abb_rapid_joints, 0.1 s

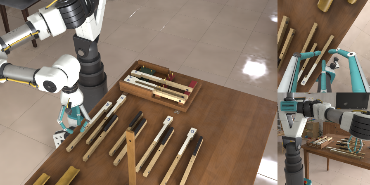R joints 112 132 -103 129 -99 95 7, 191 -493 796, 0 0 -100, -99 16 0, 34, tips 0 -18 200, 23 13 199, -23 13 200. Torso joints 244. Base. Camera 727 -1265 1764, -26 71 -66, 94 33 -2
MoveAbsJ [112.3,132.3,-102.5,129.2,-98.9,94.5,7.1], vmax, fine, tool0;
g_MoveTo 34.3;
Set_thumb [0.0,-17.7,199.6];
Set_index [23.4,13.0,199.2];
Set_middle [-22.9,12.7,200.1];
Set_torso [244.5];
Set_base [0.0,0.0,0.0];

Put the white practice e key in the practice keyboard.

MoveAbsJ [112.5,132.3,-103.7,129.1,-99.8,93.9,7.1], vmax, fine, tool0;
g_MoveTo 34.7;
Set_thumb [0.0,-17.6,199.7];
Set_index [23.3,12.9,199.2];
Set_middle [-22.7,12.0,200.3];
Set_base [0.0,-0.1,0.0];
